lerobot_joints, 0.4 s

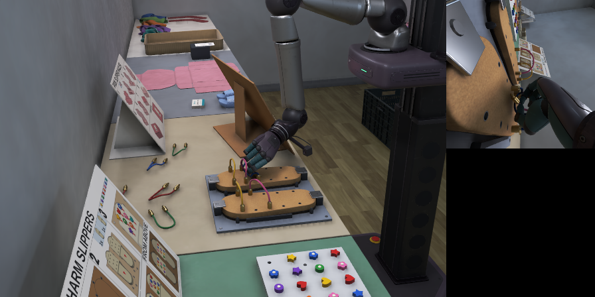R joints -10 78 5 106 -24 -72 -57, 540 193 48, 76 0 -65, 22 94 26, 0, tips 17 38 107, 19 52 108, 7 44 64, -10 40 58, -21 40 52. Torso joints 825. Base. Camera 737 1403 689, -10 -90 -42, -99 13 -4
{"j1.pos": -9.8, "j2.pos": 78.3, "j3.pos": 4.7, "j4.pos": 106.4, "j5.pos": -23.9, "j6.pos": -71.6, "j7.pos": -56.8, "grip.pos": 0, "thumb_x.pos": 17.4, "thumb_y.pos": 38.3, "thumb_z.pos": 106.6, "index_x.pos": 19.0, "index_y.pos": 52.3, "index_z.pos": 108.2, "middle_x.pos": 6.7, "middle_y.pos": 44.1, "middle_z.pos": 63.7, "ring_x.pos": -9.8, "ring_y.pos": 40.5, "ring_z.pos": 57.6, "little_x.pos": -21.3, "little_y.pos": 40.0, "little_z.pos": 52.1, "t1.pos": 825.3, "forward.pos": 0.0, "left.pos": 0.0, "turn_left.pos": 0.0}

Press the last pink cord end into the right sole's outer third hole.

{"j1.pos": -12.5, "j2.pos": 76.6, "j3.pos": 2.9, "j4.pos": 109.5, "j5.pos": -20.6, "j6.pos": -74.4, "j7.pos": -63.7, "grip.pos": 0, "thumb_x.pos": 20.3, "thumb_y.pos": 55.1, "thumb_z.pos": 95.3, "index_x.pos": 23.2, "index_y.pos": 35.6, "index_z.pos": 95.8, "middle_x.pos": 6.7, "middle_y.pos": 44.6, "middle_z.pos": 63.1, "ring_x.pos": -9.7, "ring_y.pos": 41.7, "ring_z.pos": 56.3, "little_x.pos": -21.4, "little_y.pos": 41.5, "little_z.pos": 50.7, "t1.pos": 825.3, "forward.pos": 0.1, "left.pos": 0.0, "turn_left.pos": 0.0}
